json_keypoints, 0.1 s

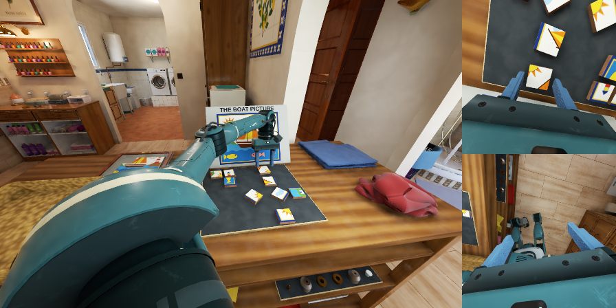R 357 -214 398, 0 0 -100, 0 -100 0, 110. L 530 487 51, -9 -21 -97, -92 39 0, 58. Base. Head 57 30. Camera 79 76 443, 47 73 -50, 84 -55 0
{"right": {"points": [357.1, -214.4, 518.2, 357.1, -149.4, 398.2, 357.1, -279.4, 398.2]}, "left": {"points": [540.8, 512.3, 167.5, 493.5, 502.1, 50.9, 565.5, 471.8, 50.6]}, "base": [0.0, 0.0, 0.000], "head": [0.994, 0.523]}

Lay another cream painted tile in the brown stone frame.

{"left": {"points": [540.8, 512.3, 165.5, 493.5, 502.1, 48.9, 565.5, 471.8, 48.6]}, "base": [-0.1, 0.0, 0.000]}
